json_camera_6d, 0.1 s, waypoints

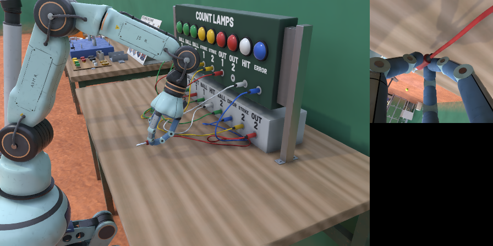R -88 51 872, -37 90 25, 49 41 -77, 4, tips 0 -21 145, 1 2 145, -7 1 147. Base. Camera 473, -3 -90 -43
{"arm": {"position": [-0.088, 0.051, 0.872], "rotation": [0.792, 0.160, 0.589, 0.488, 0.414, -0.768], "gripper": 0.004, "thumb": [0.000, -0.021, 0.145], "index": [0.001, 0.002, 0.145], "middle": [-0.007, 0.001, 0.147]}, "base": [0.000, 0.000, 0.000]}

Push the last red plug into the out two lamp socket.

{"arm": {"position": [-0.089, 0.015, 0.855], "rotation": [0.787, 0.158, 0.596, 0.495, 0.416, -0.763], "gripper": 0.034, "thumb": [0.000, 0.007, 0.129], "index": [-0.030, -0.017, 0.111], "middle": [0.030, -0.017, 0.110]}, "base": [0.000, 0.000, 0.000]}
